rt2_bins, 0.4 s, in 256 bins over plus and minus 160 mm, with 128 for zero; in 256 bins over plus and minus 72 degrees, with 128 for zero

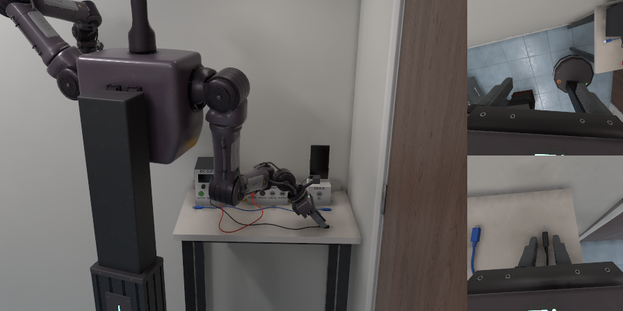R 466 -414 22, 19 -61 -77, -95 -30 1, 26. L 374 415 452, 0 0 -100, 0 -100 0, 110. Base. Camera -1119 -699 874, 87 34 -35, 35 -94 -1

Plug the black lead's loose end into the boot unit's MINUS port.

0 128 127 124 128 128 128 255 128 128 128 128 128 128 0 128 128 128
